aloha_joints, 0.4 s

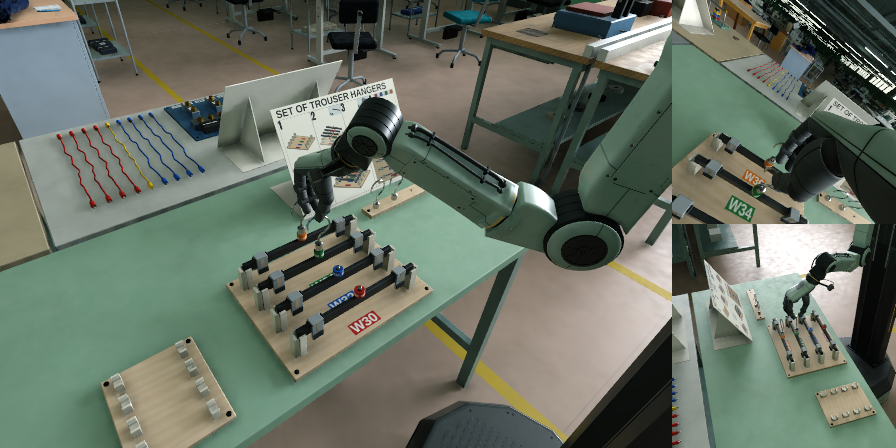R joints -19 3 113 -22 -84 35, 575 102 208, 3 1 -100, 94 -34 3, 13, tips 20 41 148, 27 74 150, 5 73 150, -16 73 145. Torso joints 827. Base. Camera 177 621 709, 43 -64 -63, -82 -57 2
[-0.325, 0.060, 1.967, -0.390, -1.467, 0.604, 0.11, 0.020, 0.041, 0.148, 0.027, 0.074, 0.150, 0.005, 0.073, 0.150, -0.016, 0.073, 0.145, 0.827, 0.000, 0.000, 0.000]

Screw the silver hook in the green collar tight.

[-0.156, 0.045, 1.994, 0.021, -1.390, -0.028, 0.12, 0.020, 0.039, 0.148, 0.027, 0.073, 0.150, 0.005, 0.073, 0.150, -0.016, 0.074, 0.145, 0.827, 0.000, 0.000, 0.000]
